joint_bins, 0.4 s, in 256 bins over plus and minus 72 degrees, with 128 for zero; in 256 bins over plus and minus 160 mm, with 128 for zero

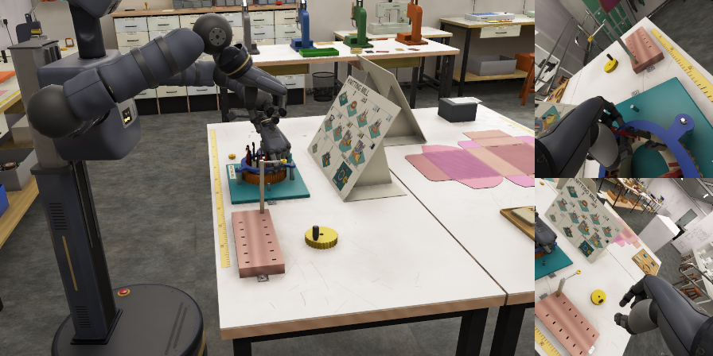R joints 129 68 -106 90 106 -74 -3, 546 -374 318, 0 0 -100, 91 42 0, 4, tips 15 33 125, 16 61 125, 6 43 74, -10 40 66, -21 39 59. L joints 81 29 -90 95 79 -50 3, 540 -5 50, 2 3 -100, -43 90 2, 3, tips 17 -34 106, 18 -58 107, 7 -45 63, -10 -43 56, -22 -41 51. Torso joints 635. Base. Camera 597 -1322 629, -5 91 -41, 100 4 -3

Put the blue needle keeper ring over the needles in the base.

128 128 128 128 128 128 128 11 128 128 128 128 128 128 128 128 128 128 128 128 128 128 128 128 128 128 128 128 128 128 30 128 132 128 127 122 128 128 129 132 128 130 131 128 128 128 128 128 128 128
